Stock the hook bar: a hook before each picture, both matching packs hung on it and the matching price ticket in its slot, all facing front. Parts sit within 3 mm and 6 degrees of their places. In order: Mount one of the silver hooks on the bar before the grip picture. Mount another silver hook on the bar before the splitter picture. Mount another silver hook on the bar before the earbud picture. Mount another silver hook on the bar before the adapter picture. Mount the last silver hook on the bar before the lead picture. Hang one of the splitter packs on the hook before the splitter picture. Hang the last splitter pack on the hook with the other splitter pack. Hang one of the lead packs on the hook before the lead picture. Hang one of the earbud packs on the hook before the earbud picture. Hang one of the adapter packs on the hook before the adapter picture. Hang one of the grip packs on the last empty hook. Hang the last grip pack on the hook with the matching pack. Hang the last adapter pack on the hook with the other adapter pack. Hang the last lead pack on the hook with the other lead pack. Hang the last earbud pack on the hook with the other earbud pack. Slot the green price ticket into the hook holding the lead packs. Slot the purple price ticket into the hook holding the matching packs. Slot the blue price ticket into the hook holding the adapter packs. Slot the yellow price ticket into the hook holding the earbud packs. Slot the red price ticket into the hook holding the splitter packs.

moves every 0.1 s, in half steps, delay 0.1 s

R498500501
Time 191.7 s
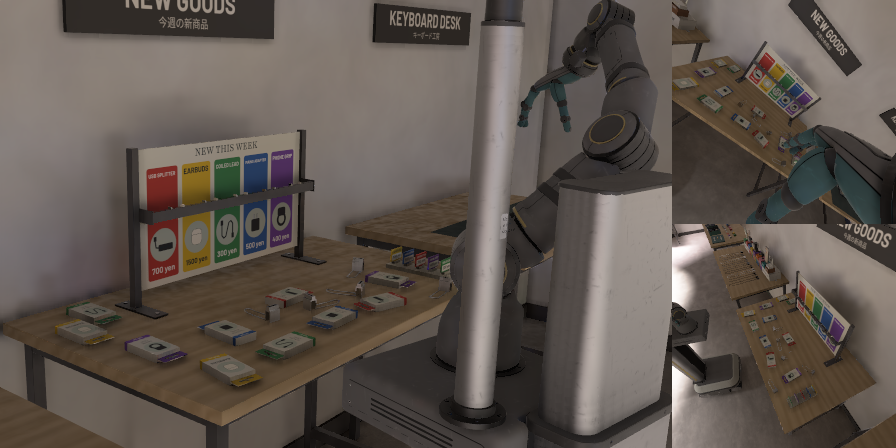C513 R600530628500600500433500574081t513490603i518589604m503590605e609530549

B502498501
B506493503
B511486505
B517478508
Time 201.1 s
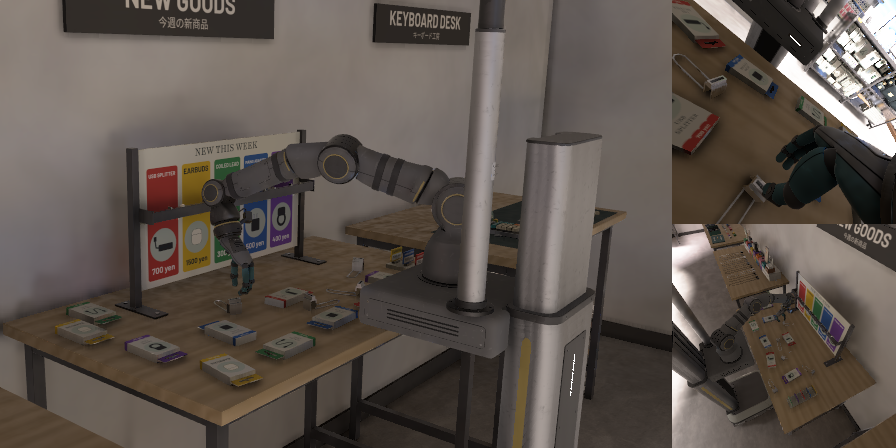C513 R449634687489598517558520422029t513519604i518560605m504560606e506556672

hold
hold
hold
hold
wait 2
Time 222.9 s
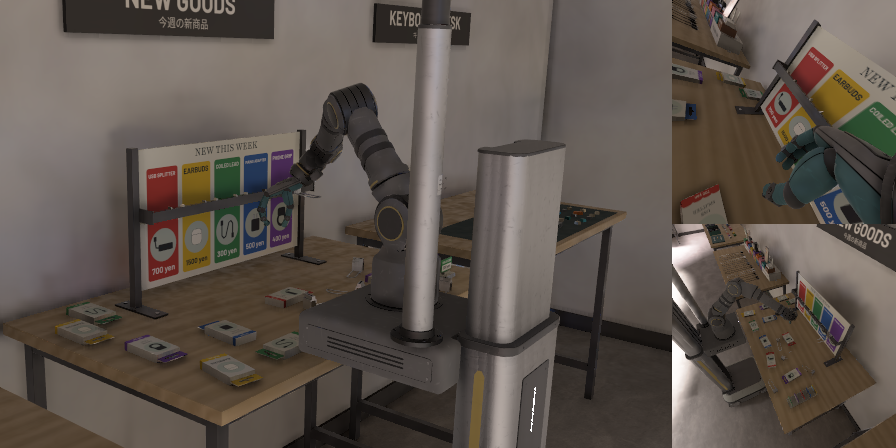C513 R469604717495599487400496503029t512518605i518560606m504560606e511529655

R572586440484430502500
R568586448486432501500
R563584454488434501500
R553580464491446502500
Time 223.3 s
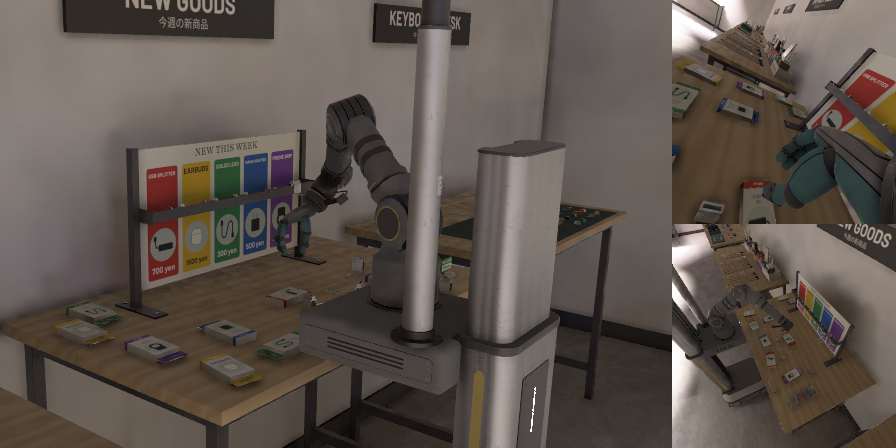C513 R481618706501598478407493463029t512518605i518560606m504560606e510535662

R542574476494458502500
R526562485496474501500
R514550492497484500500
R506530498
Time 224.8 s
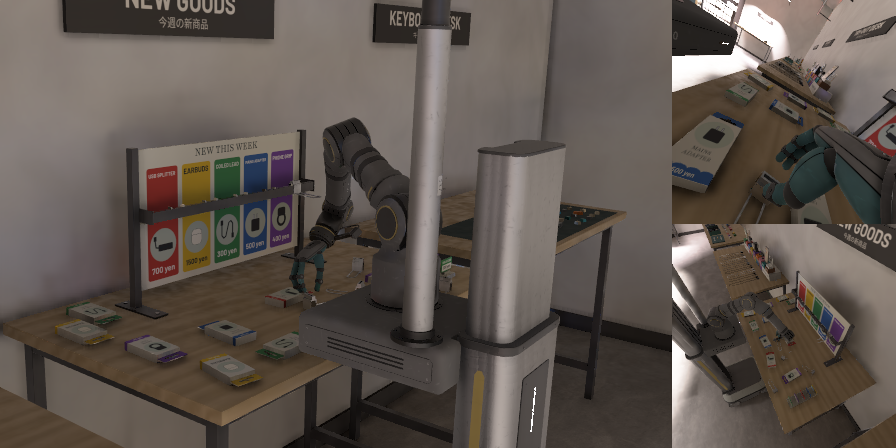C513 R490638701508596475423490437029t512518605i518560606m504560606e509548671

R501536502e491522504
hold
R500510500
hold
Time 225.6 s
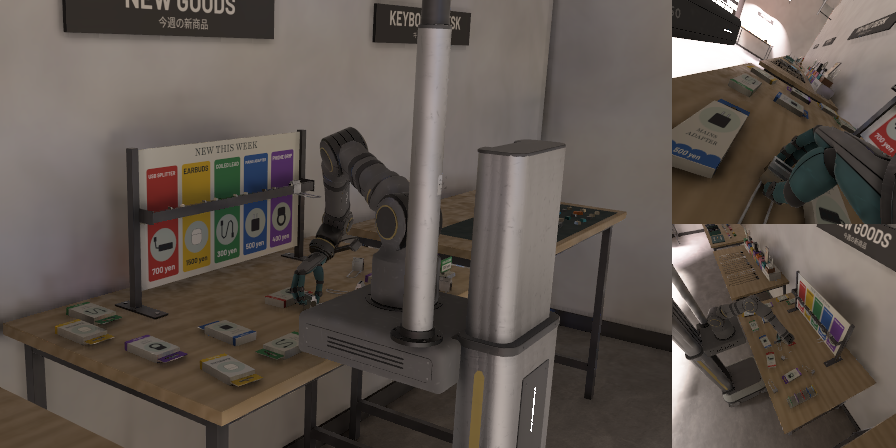C513 R490645701508596475423490438026t512520605i518558606m504558606e507553672

Rt500504500i500494500m500494500
Ri500494500m500494500
Rt501504499i500497499m500499499
Rt501509497i499496498m500499498
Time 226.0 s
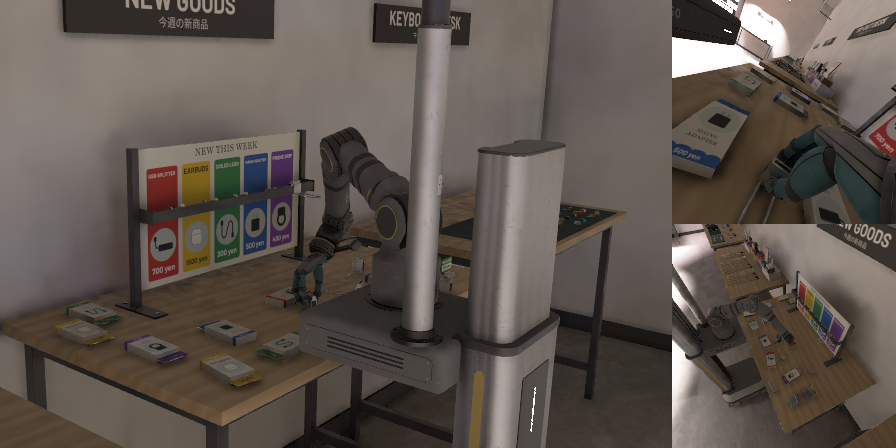C513 R490645701508596475423490438015t512524605i518551606m504551606e507552672

Rt501514496i499494497m500498498
Ri499493497m500496498
R500498500t501513496i500491497m500495498
R500492500
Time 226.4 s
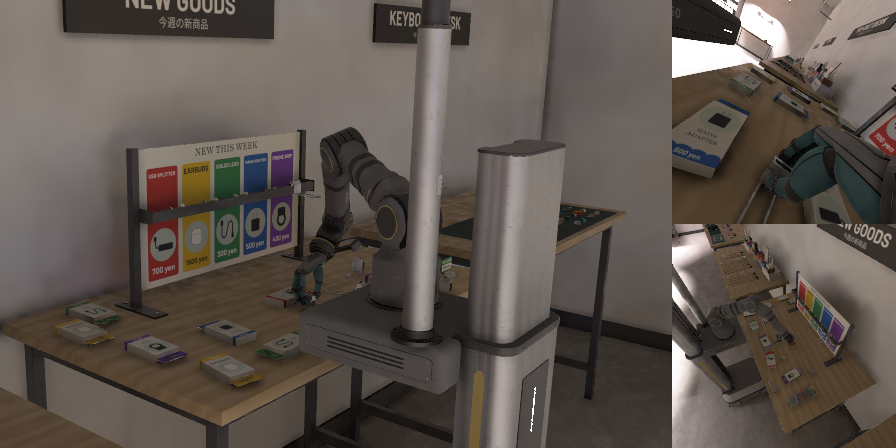C513 R490645701508596475423490438013t512526604i517552605m504552605e507553672

R500484500
R500472500
R500462500
R500452500
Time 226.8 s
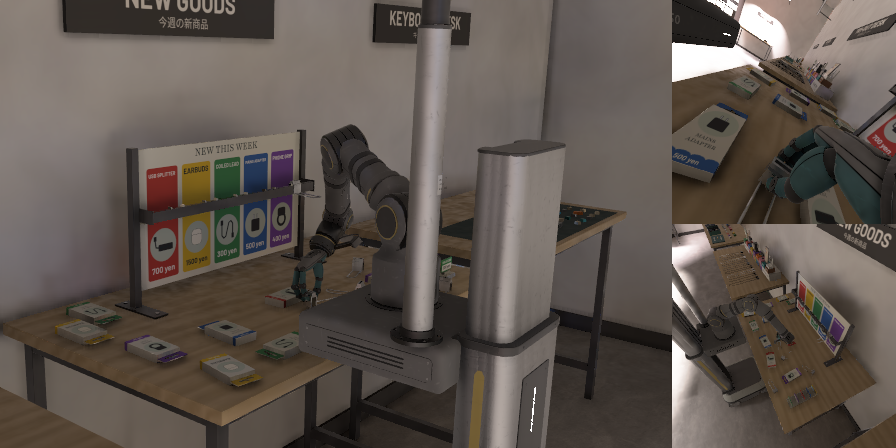C513 R490642701508596475423490438013t512526604i518551605m504552605e508551672

R500448500
R500454500
R500464500
hold
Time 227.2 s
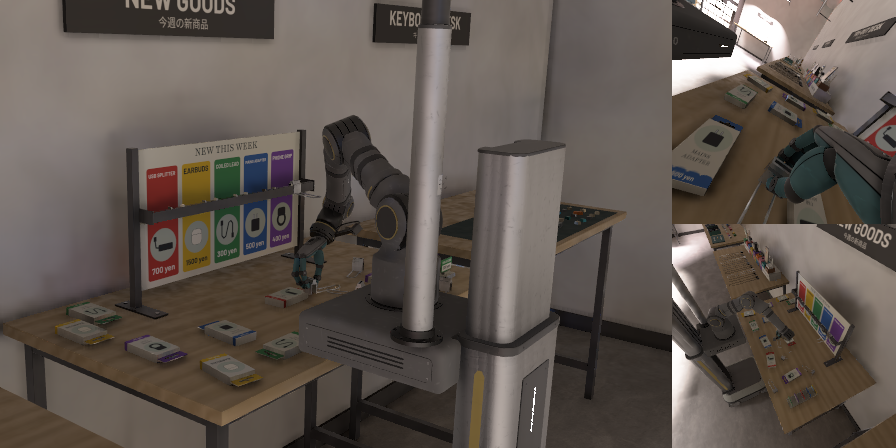C513 R490634701508596475423490438013t512526604i518551605m504552605e508546670

hold
hold
hold
R496478501
R490456500500502500500
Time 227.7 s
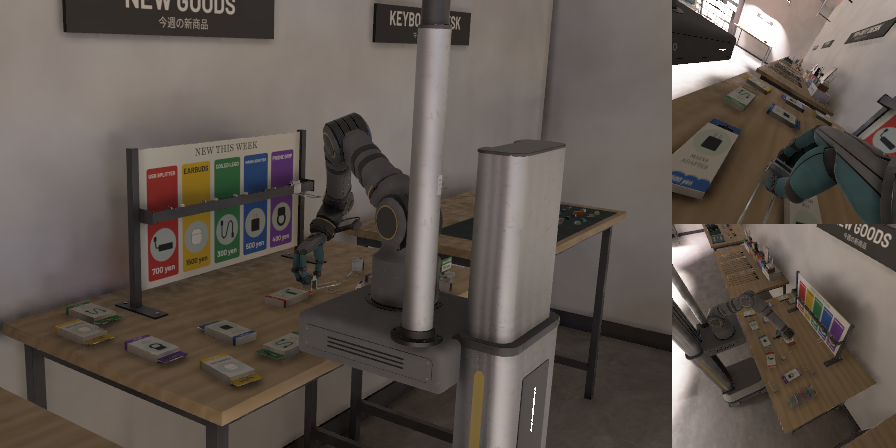C513 R490632701508596475423490438013t512526604i518551605m504552605e509545669

R467428500500506500500
R443414498500514500500
R410406498500530497500
R385406497499548496500e487456450
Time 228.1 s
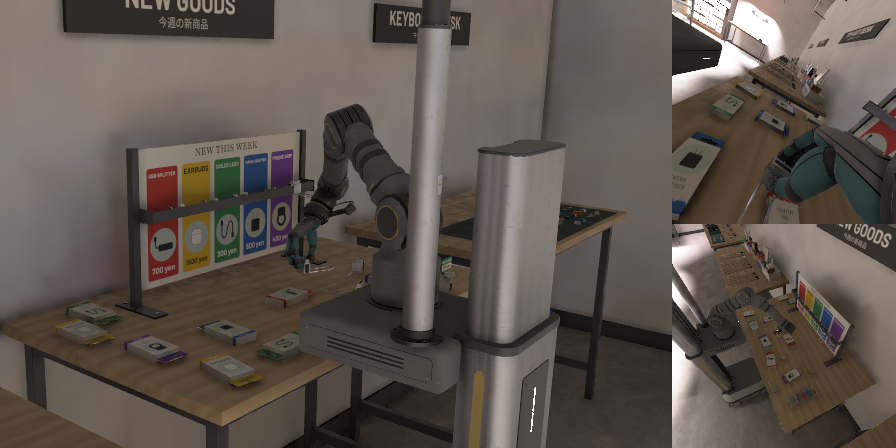C513 R486623701507596475421490440013t512526604i518551605m504552605e509540666

R369410497498562497500e486458445
R362414497498568497500
R360416498499570498500
R360416498500568497500
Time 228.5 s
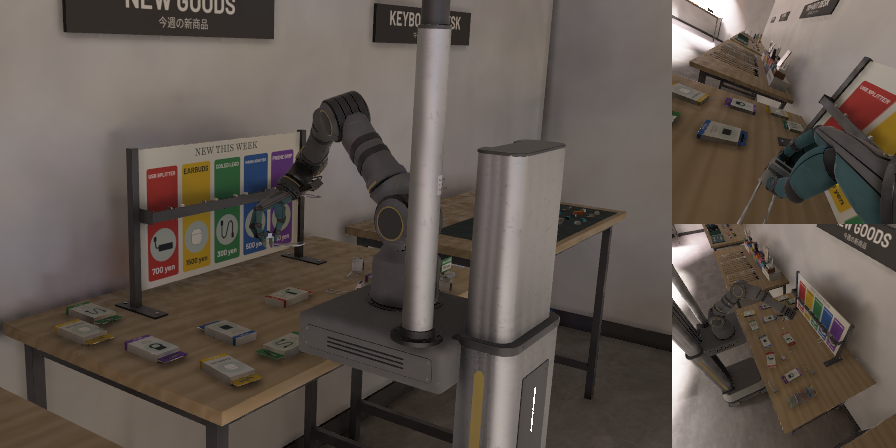C513 R462606701500596473404492472013t512526604i518551605m504552605e507532657

R359414497502568499500
R361414495502568499500
R364416496503570500500
R370422498503572500500
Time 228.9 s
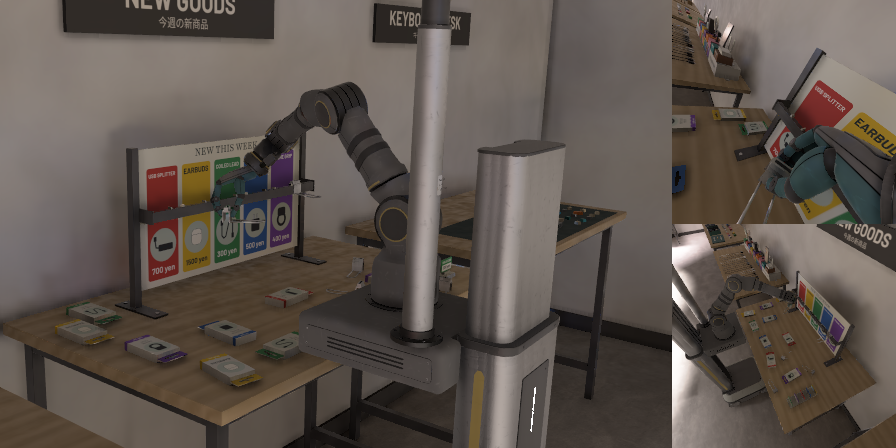C513 R438592700492596474401494511013t512526604i518551605m504552605e505527647

R385434497504570502500
R400448498504564502500
R422470497504552502500
R439490499504540502500e465518467
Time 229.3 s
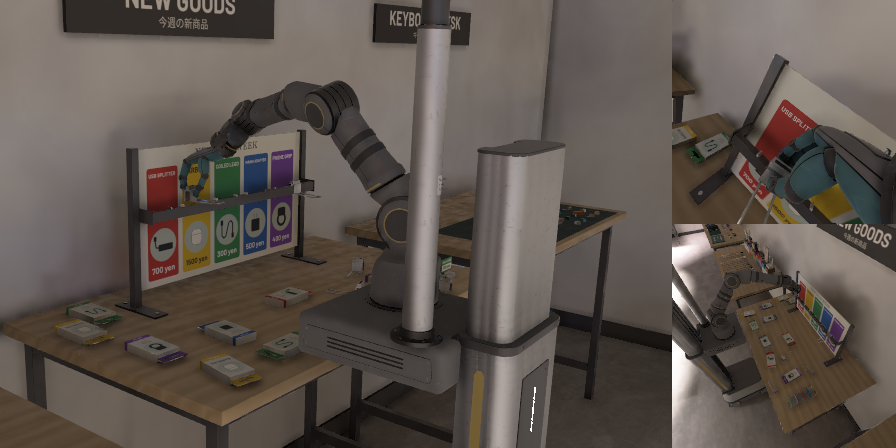C513 R419581700483597481413494548013t512526604i518551605m504552605e501527639

R460514500503524500500
R477526503503512500500
R491524502
hold
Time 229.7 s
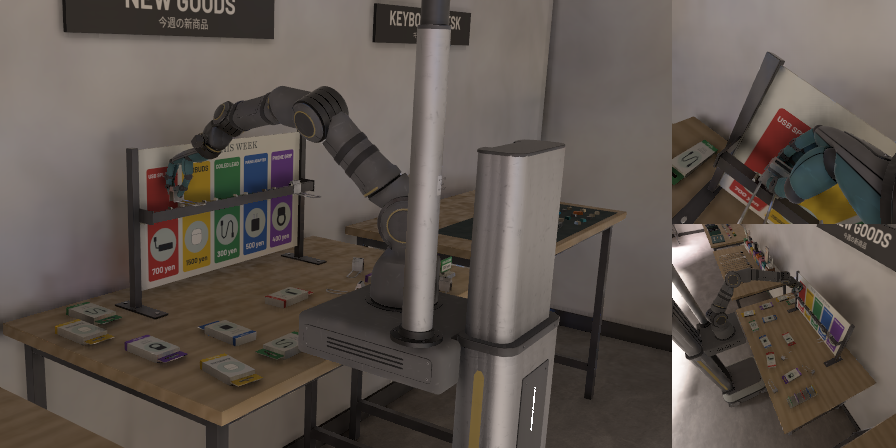C513 R412583700480597485420493560013t512526604i518551605m504552605e495530635

hold
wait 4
R500504503
R501508504
R501512504497502500500
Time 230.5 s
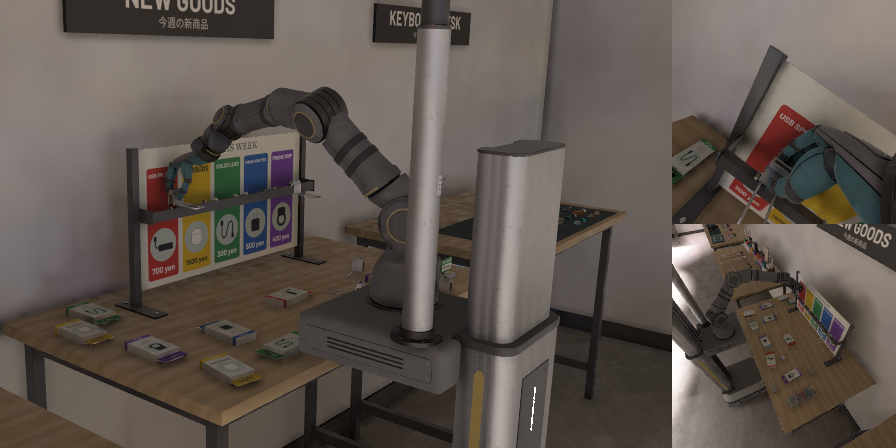C513 R412584700480597485420492560013t512526604i518551605m504552605e495530635

R502512503
R501516502
R501520502500500500500
R501524502
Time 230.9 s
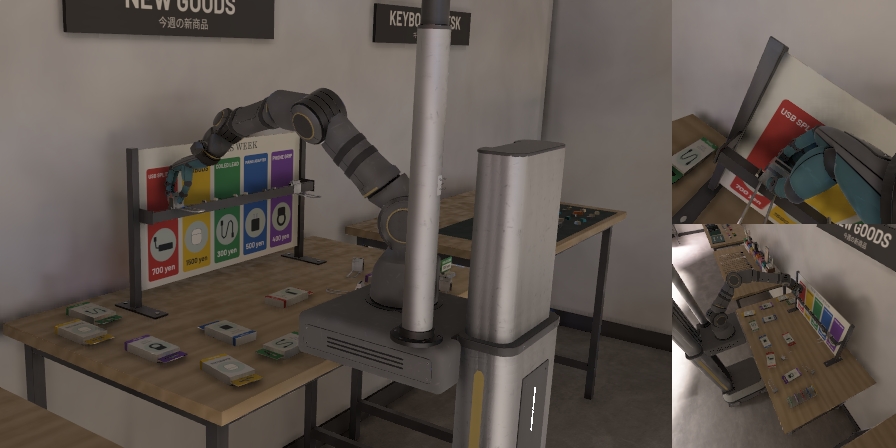C513 R412586700480597484421493561013t512526604i518551605m504552605e495531636

R501526502
R501522502
R500518500
R500512500
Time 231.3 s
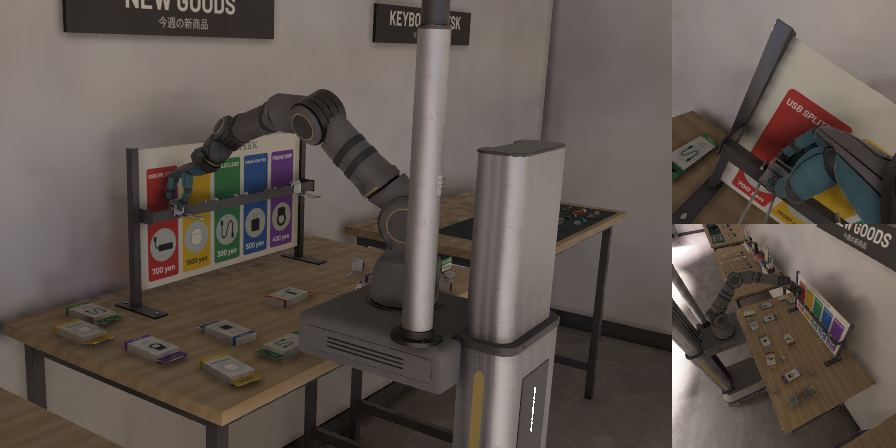C513 R412591700480597485421493561013t512526604i518551605m504552605e494531636

R500508500
hold
hold
hold
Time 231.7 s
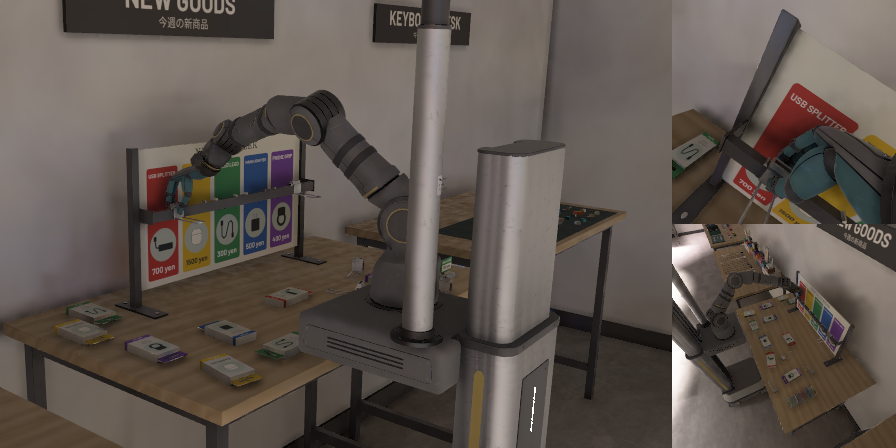C513 R412592700480597485421493561014t512525604i518551605m504552605e494532636

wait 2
Rt501507498i499496499m500498499
Rt500499500i500499500m500499500
Ri500501500m500501500
Rt500499500i500502500m500502500
Rt500498500i500502500m500503500
Ri500502500
R501500502t500498500m500502500
Rt501500500i500502500
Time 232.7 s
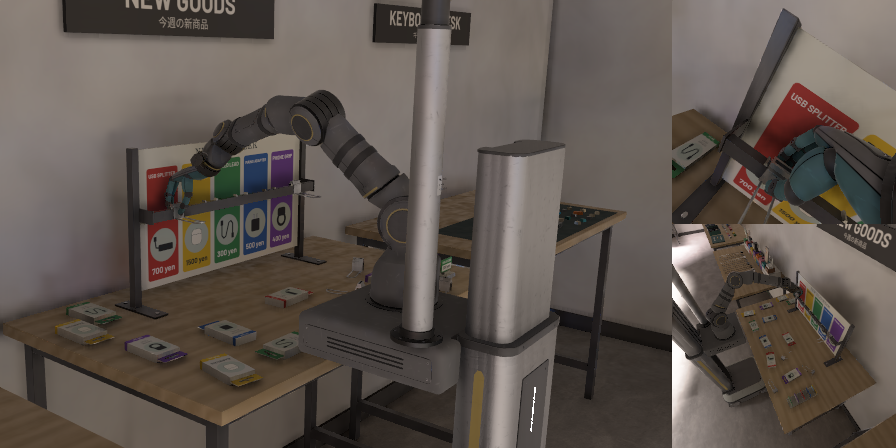C513 R412592700480597485421493561019t512523605i518553606m504554605e494532636

Rm500501500
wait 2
R503482500
R504462499
R506430498
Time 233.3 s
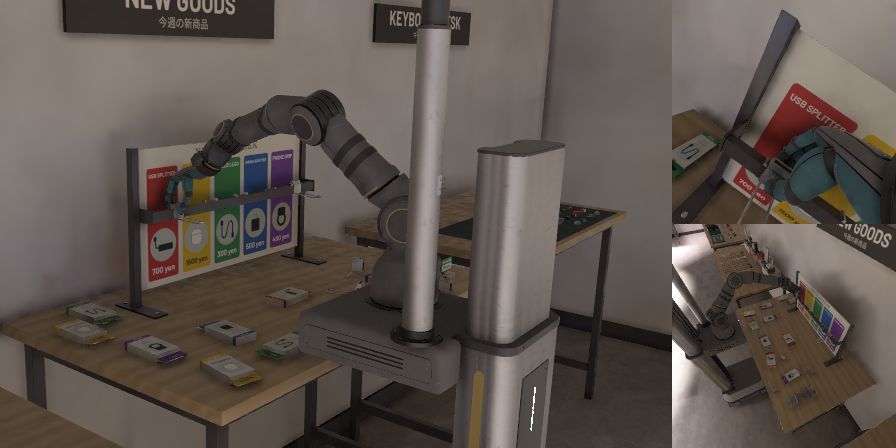C513 R412591700480597485421493561021t513523605i518556606m504556605e494531636

R512406496t500498500i500503500m500502500
R525380493t500496500i500505500m500504500
R545364493500502503500
R571360494499508508500e565446470
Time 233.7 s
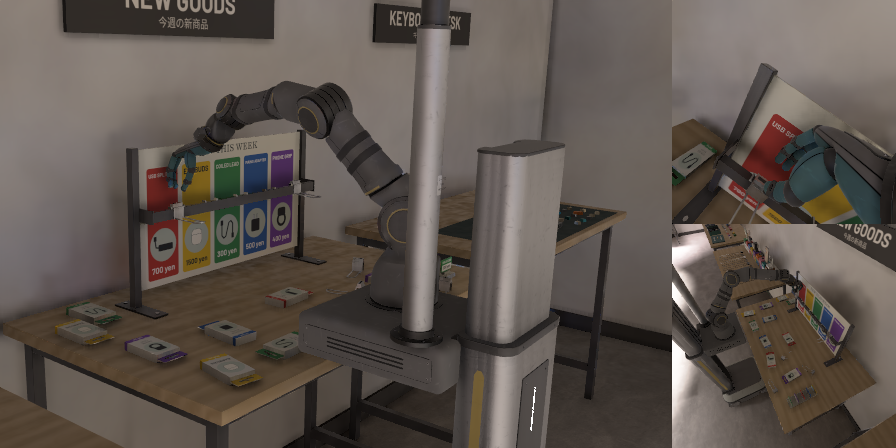C513 R414575699480597485421493561026t513520605i518559606m504559605e497528635

R594370494496516518500e589436462
R613392497493528530500
R624418501491540537500
R618450503489546536500
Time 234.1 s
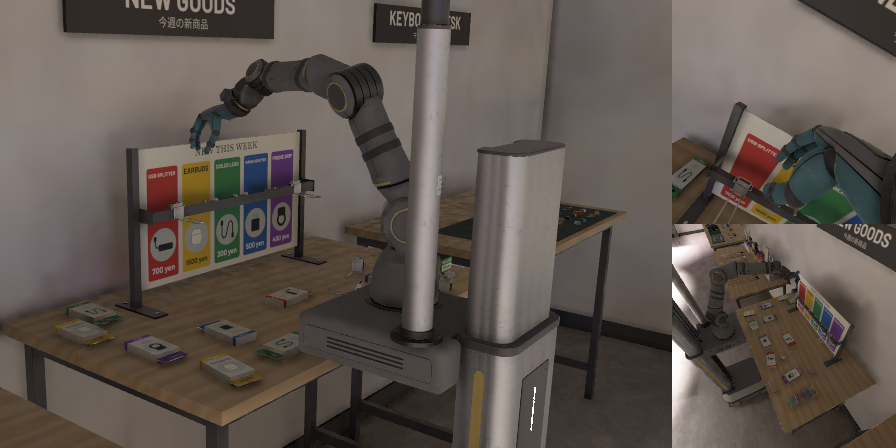C513 R429554698466593486429485569029t513519605i518561606m504560605e511518629

R602476505489546531500
R584490504491544524500
R573494507493542520500
R570496507493542518500
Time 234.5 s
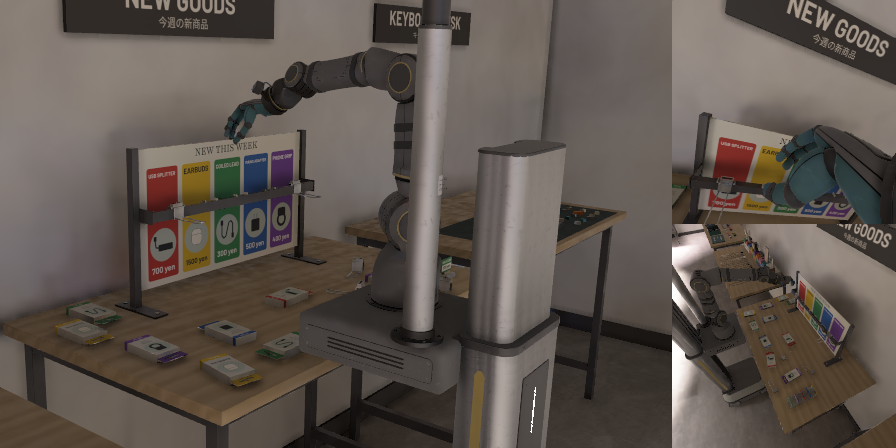C513 R445549699449585491451479585029t513519605i518561606m504560605e539511627

R574500509494546515500
R578508511492550513500
R582514513491554512500
R588522516489558508500
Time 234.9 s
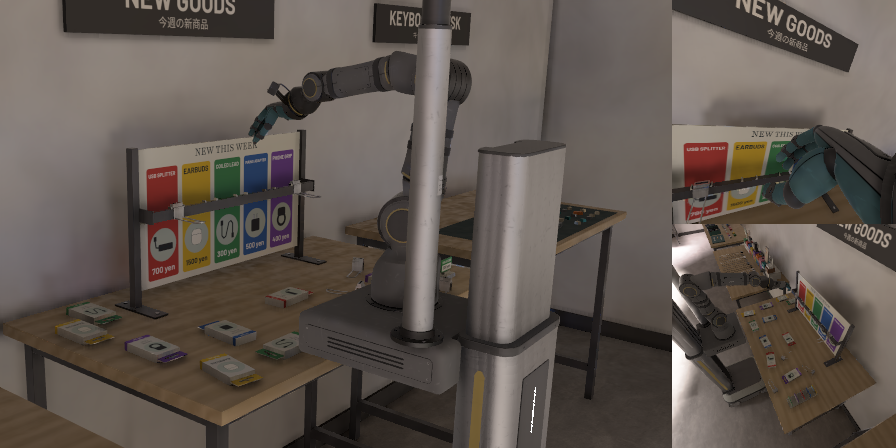C513 R459549700439579505481479596029t513519605i518561606m504560605e550512621

R591530521489564506500
R594538524487568502500
R593546527486572501500
R593554530483574498500
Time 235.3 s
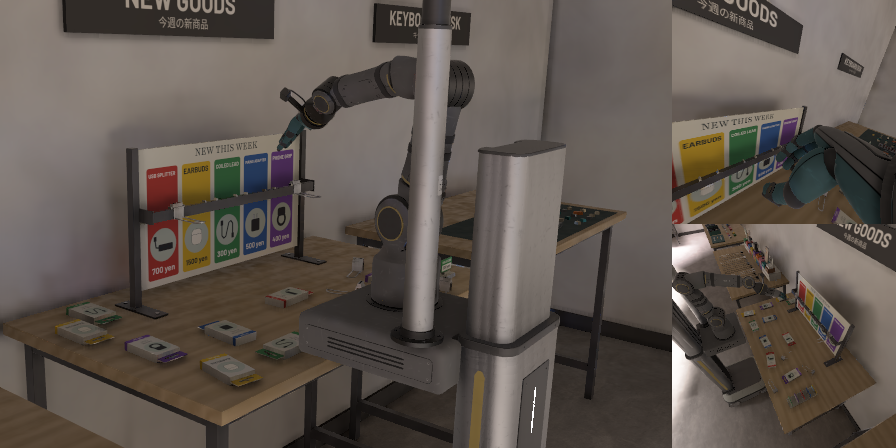C513 R474554704441578522517485597029t513519605i518561606m504560605e550513609

R590558532482574493500
R584564534483572491500
R578568536482572489500
R573572537480570487500
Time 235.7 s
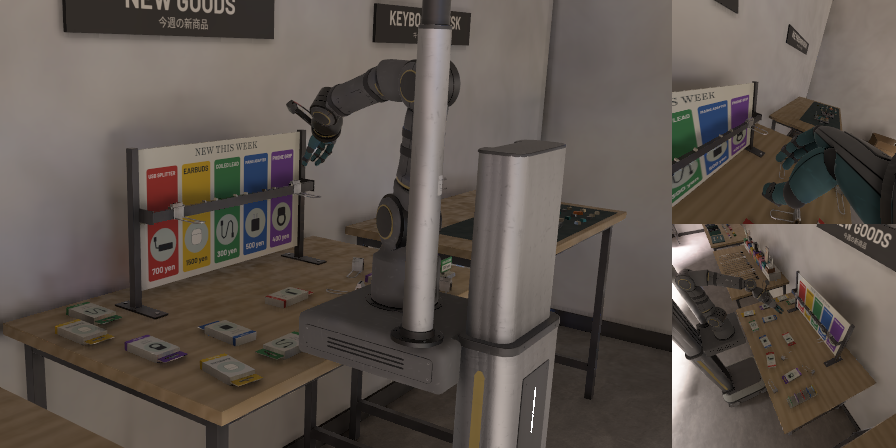C513 R490565709456583536556493583029t513519605i518561606m504560605e543512607

R569576538478570487500
R565582539476570485500
R560586540475568487500
R556590540473568485500
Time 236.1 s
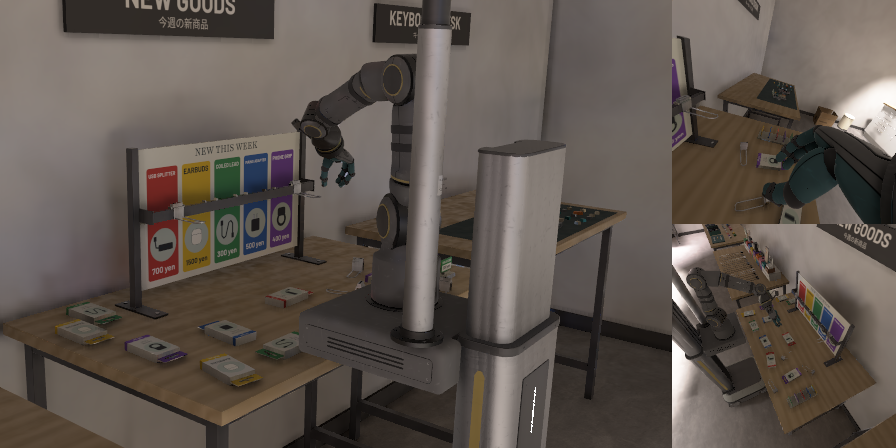C513 R502578715478590538584497554029t513519605i518561606m504560605e536511619

R550592540472566486500
R546596540469566486500
R543602540468566487500
R540612540467564490500
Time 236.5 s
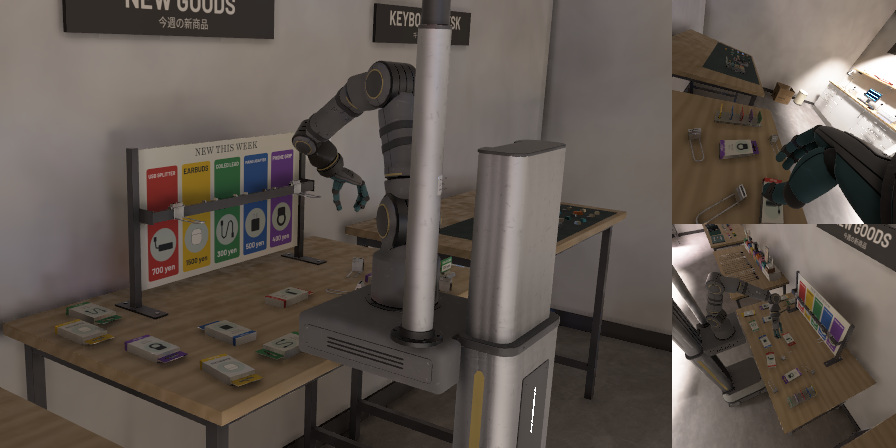C513 R512594722499596526598496518029t513519605i518561606m504560605e529515642

R537624539467562490500
R532634536470554493500
R527640532475546497500
R520626523482532499500
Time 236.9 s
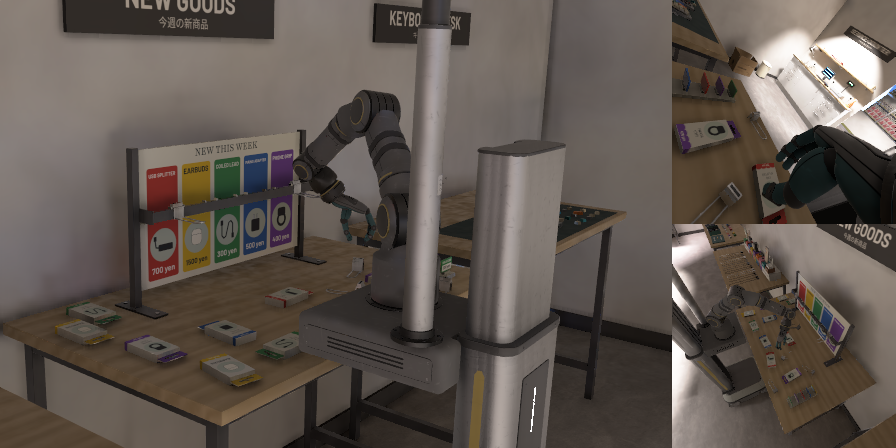C513 R518615728510599506598491484029t513519605i518561606m504560605e522531664

R514606515490520500500
R505578506
R502556503498504501500
R501532502
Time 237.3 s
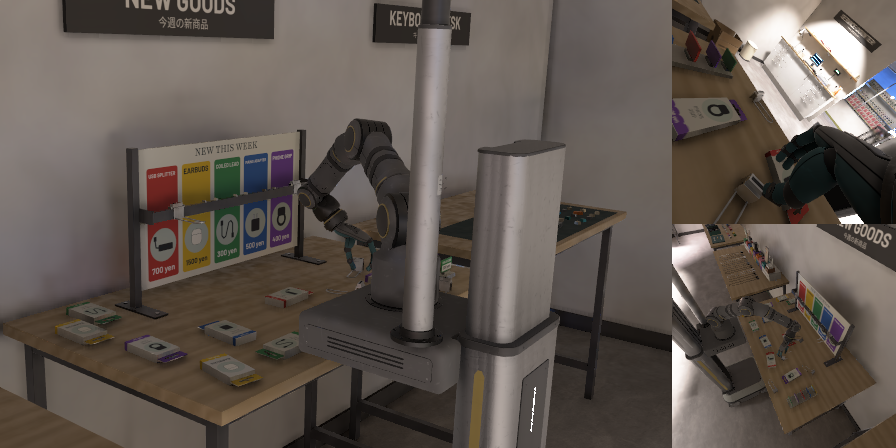C513 R520632730510599498596490473029t513519605i518561606m504560605e520547675

R500516500
hold
hold
hold
hold
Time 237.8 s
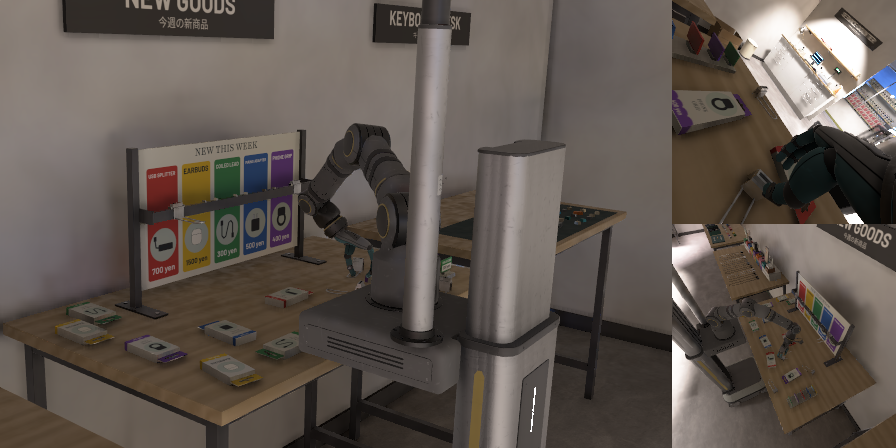C513 R520635730510599498596490473029t513519605i518561606m504560605e519549676

hold
R500508500
R500520500
R500536500499498498500e501524512
R498546501
R498544501
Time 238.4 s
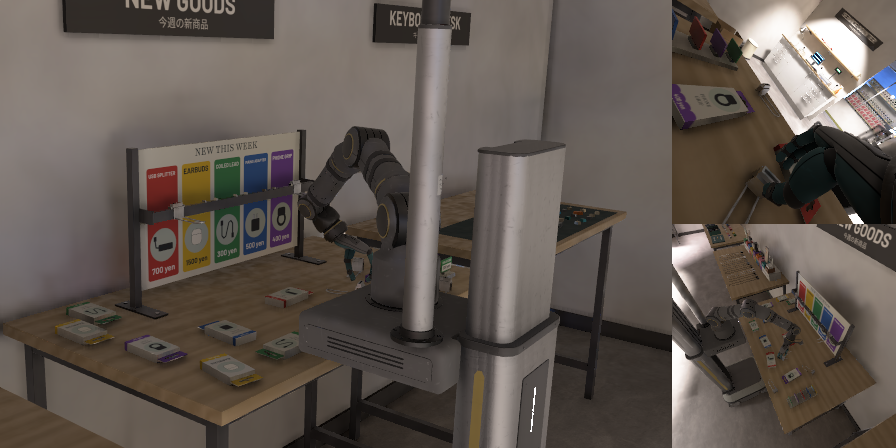C513 R520639730510599497596489473029t513519605i518561606m504560605e519551677

R500534500
R500520500
hold
hold
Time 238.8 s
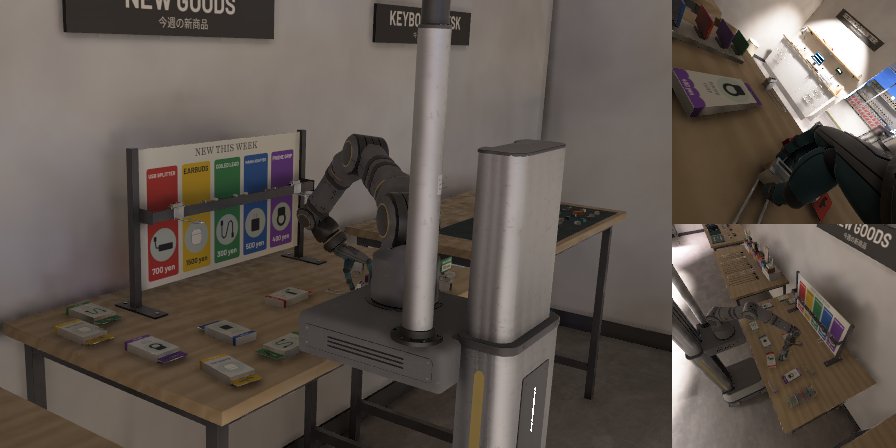C513 R520645730510599497596489474029t513519605i518561606m504560605e519555679

Rt500503500i500496500m500497500
Rt500506500i500494500m500495500
Ri500494500m500495500
Rt500505500i500494500m500495500
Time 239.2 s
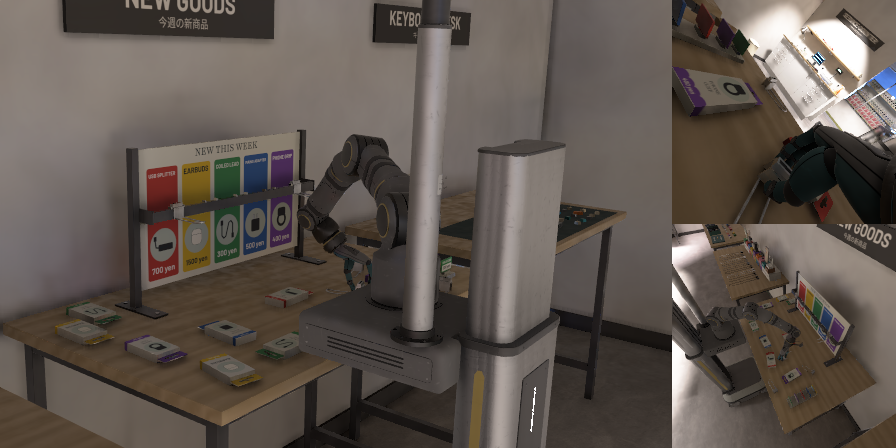C513 R520645730510599497596489474024t513521605i518557606m504557605e519556679

Rt500504500i500494500m500495500
Rt500504500i500494500m500495500
Rt500501499i499498499m500499499
Rt500506498i499496498m500499499
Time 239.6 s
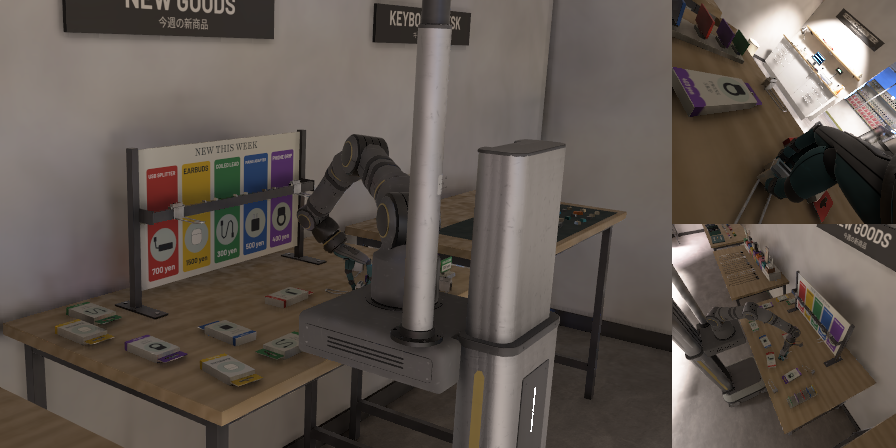C513 R520645730510599497596489474015t513524605i518551606m504552606e519555679

Rt501511496i499494497m500498498
Rt501514496i500492497m500496498
R500498500
R500492500t501512497
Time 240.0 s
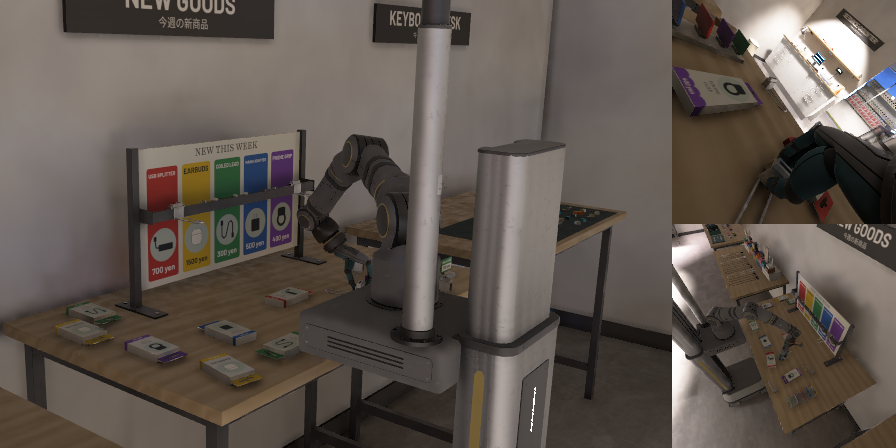C513 R520645730510599497596489474013t513526604i518551605m504552605e519555679

R500484500
R500472500
R500462500
R500452500
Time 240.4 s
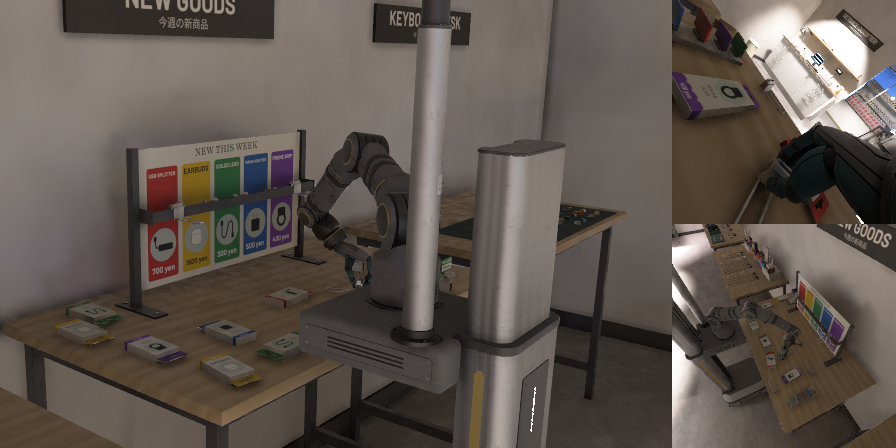C513 R520642730510599497596489474013t513526604i518551605m504552605e519554678

R500448500
R500454500
R500464500
R500480500
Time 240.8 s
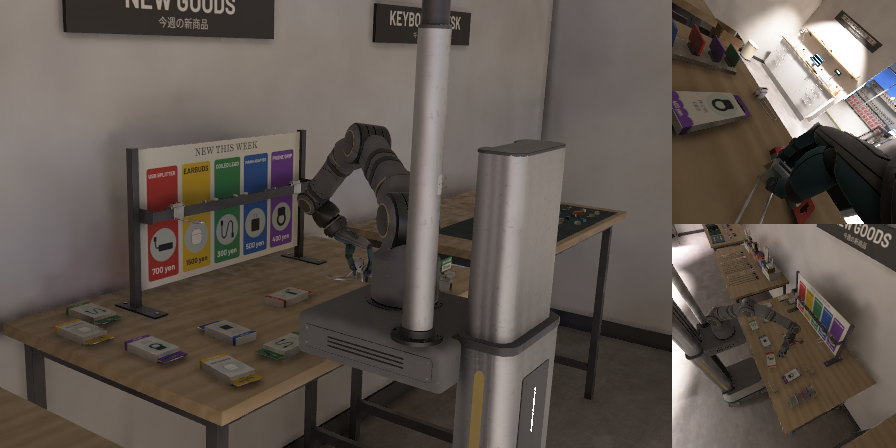C513 R520635730510599497596489474013t513526604i518551605m504552605e519549676

hold
hold
hold
R499478498500496500500
R498454494500490500500
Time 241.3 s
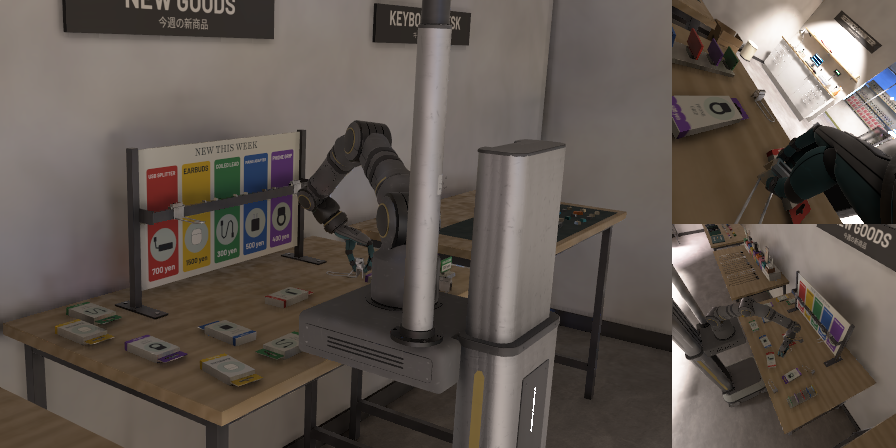C513 R520632730510599497596489474013t513526604i518551605m504552605e520548676

R492424486500472503500
R486408475500456503500e519412443
R478402471500440503500e524404429
R473406468498430501500
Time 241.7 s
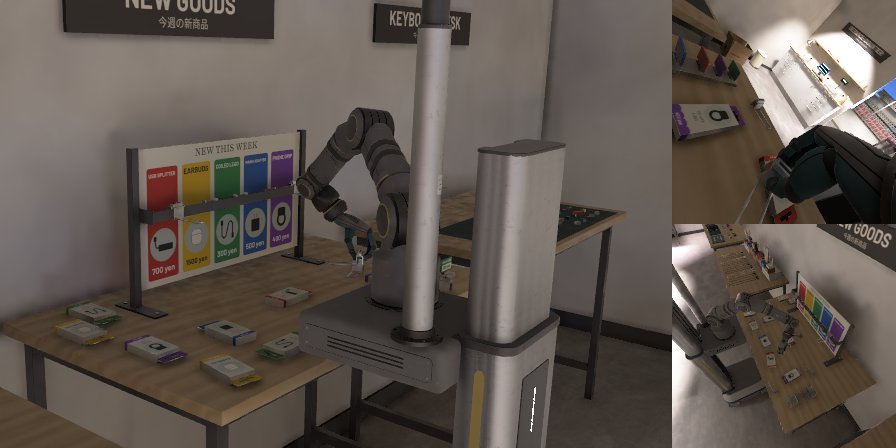C513 R519622728510600498599490486013t513526604i518551605m504552605e521538670

R464412469498424501500
R457416470498422501500
R448418472498424501500
R441420472498424501500
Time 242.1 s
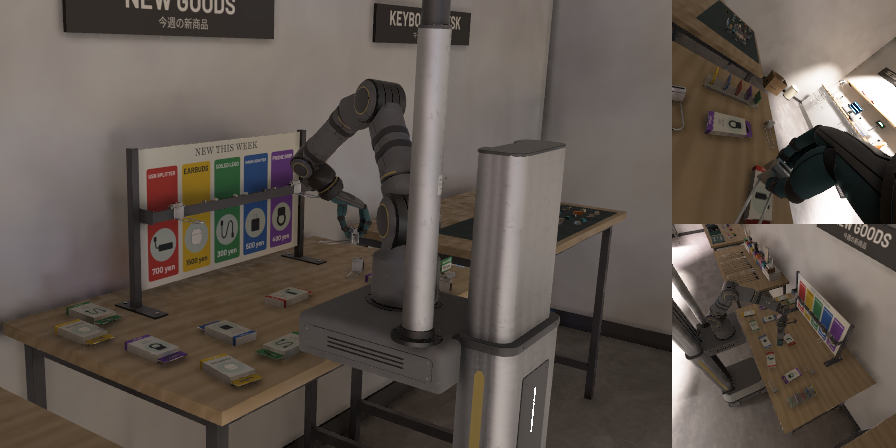C513 R514607723508600502596491528013t513526604i518551605m504552605e525524656

R432422474498424501500
R425422477500424503500
R414424480500424503500
R408428485500424503500
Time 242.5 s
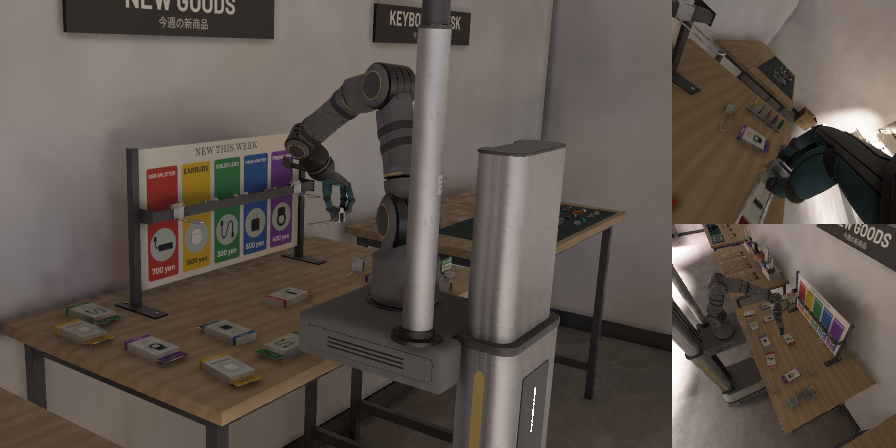C513 R503594718506600505574492567013t513526604i518551605m504552605e528516642

R398432488500422500500
R391436492501422502500
R386442496501424502500
R383448501501424502500
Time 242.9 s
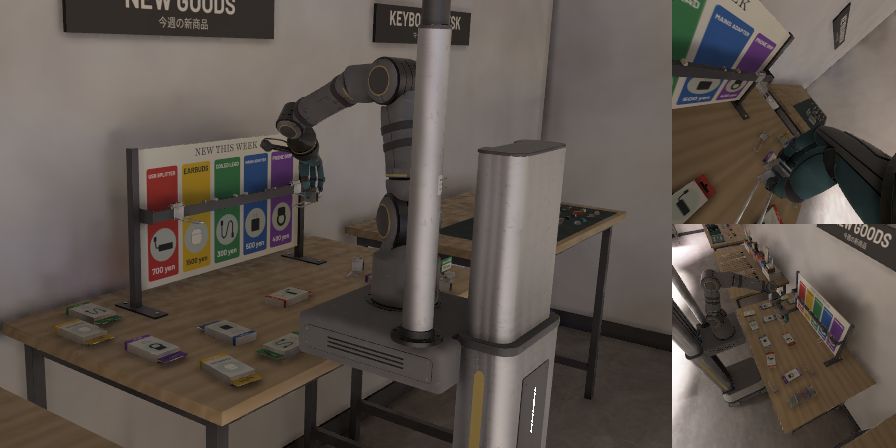C513 R489583716503600507542493590013t513526604i518551605m504552605e530513634

R380456504500424500500
R376462506500422500500
R376472509498422501500
R378480512498422501500e484524562
